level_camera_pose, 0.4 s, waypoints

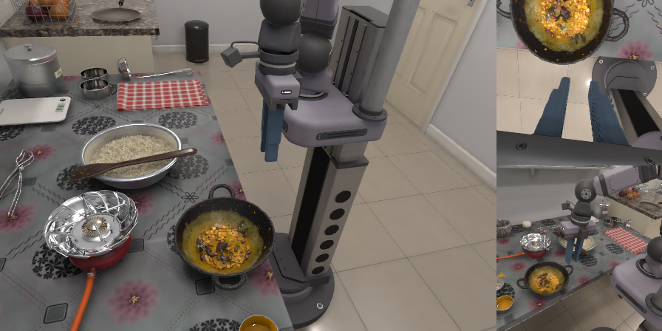R 69 392 545, 2 100 -7, -19 7 98, 26. Camera 616, 4 62 78, 100 -7 0
R517598386502600493481507598026

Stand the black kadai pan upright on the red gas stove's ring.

R497615400502599489485511598026
